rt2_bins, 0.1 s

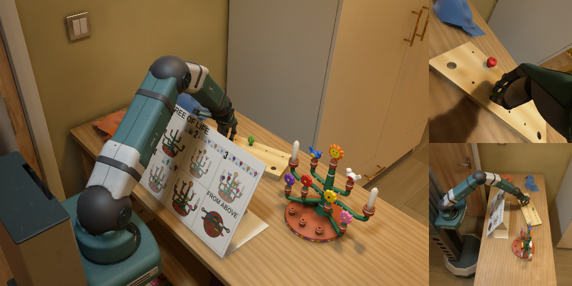R 656 269 60, -11 0 -99, 94 33 -10, 4, tips 15 37 123, 25 55 124, 5 57 125. Base. Camera -211 -673 1015, 52 60 -60, 76 -65 1

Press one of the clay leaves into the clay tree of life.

0 128 128 128 123 126 137 255 128 125 130 128 130 129 128 129 129 128 128 128
